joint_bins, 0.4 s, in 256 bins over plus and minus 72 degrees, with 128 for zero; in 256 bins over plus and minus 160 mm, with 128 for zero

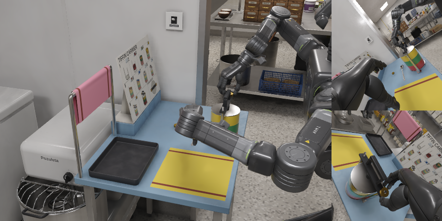R joints 124 50 -112 135 -108 57 -116, 378 -110 1016, 1 0 -100, 87 49 0, 29, tips 15 25 124, 24 69 126, 6 68 125, -10 41 66, -22 39 59. L joints 69 71 -62 95 144 -64 -71, 449 248 1029, 9 -49 -86, -15 85 -50, 96, tips 15 12 123, 21 -106 124, 4 -106 125, -13 -107 122, -28 -104 102. Torso joints 279. Base. Camera 234 1314 1642, 26 -85 -45, -96 -29 0

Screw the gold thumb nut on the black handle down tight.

128 128 128 128 128 127 127 53 128 132 128 128 124 128 128 125 128 128 128 128 128 128 128 128 128 128 128 128 128 128 255 128 128 128 128 128 128 128 128 128 128 128 128 128 128 128 128 128 128 128
